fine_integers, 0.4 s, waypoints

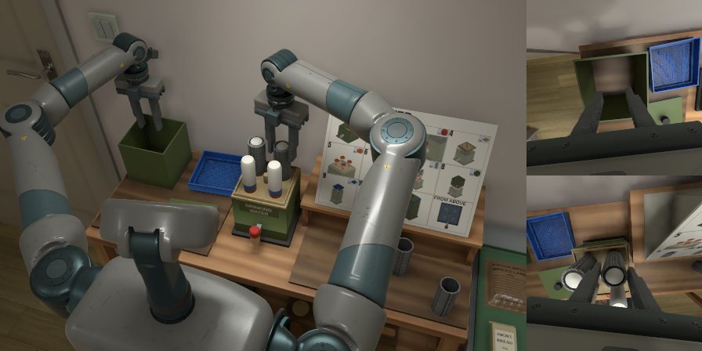R 655 36 251, 0 0 -100, -21 -98 0, 52. L 697 468 197, 0 0 -100, 6 -100 0, 46. Base. Camera -257 -295 1175, 64 27 -72, 35 -94 -4
65475,3578,25141,31232,-3339,11,5222,69683,46766,19717,31356,971,16,4580,0,0,0

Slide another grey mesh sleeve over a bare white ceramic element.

65393,3473,28291,31231,-3338,18,5222,69648,46773,19766,31357,970,25,4580,2,8,-1
